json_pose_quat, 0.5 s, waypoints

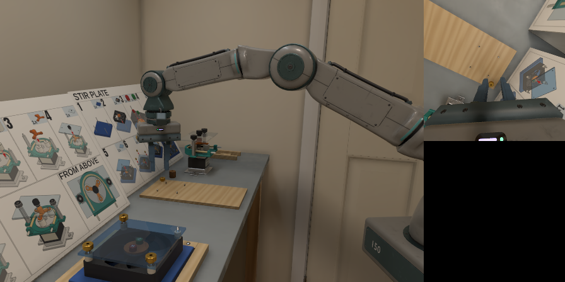R 658 -331 62, -1 1 -100, 98 22 0, 27. Base. Camera 609 585 341, -10 -97 -22, -100 10 2
{"arm": {"position": [0.658, -0.331, 0.062], "rotation": [0.005, -0.626, -0.780, -0.001], "gripper": 0.027}, "base": [0.000, 0.000, 0.000]}

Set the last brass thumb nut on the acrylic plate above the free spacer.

{"arm": {"position": [0.652, -0.360, 0.023], "rotation": [0.001, -0.611, -0.791, -0.003]}, "base": [0.000, 0.000, -0.001]}
